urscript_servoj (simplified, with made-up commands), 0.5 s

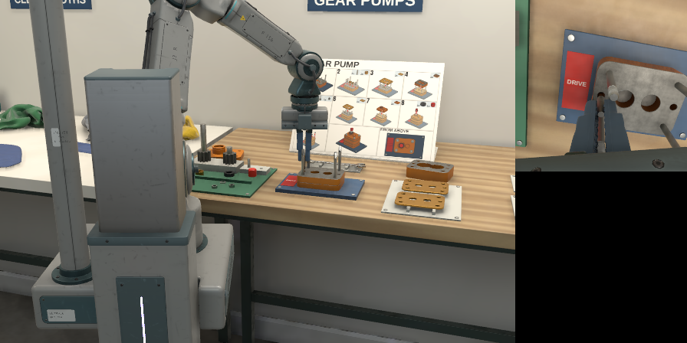R joints -6 23 -63 117 25 54 -68, 346 -298 75, 0 0 -100, -4 -100 0, 6. Torso joints 446. Camera -1068 -212 492, 95 2 -31, 2 -100 -1
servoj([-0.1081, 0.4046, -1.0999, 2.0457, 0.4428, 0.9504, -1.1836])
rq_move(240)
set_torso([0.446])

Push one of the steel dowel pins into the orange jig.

servoj([-0.1011, 0.4311, -1.0960, 2.0563, 0.4778, 0.9335, -1.2113])
rq_move(254)
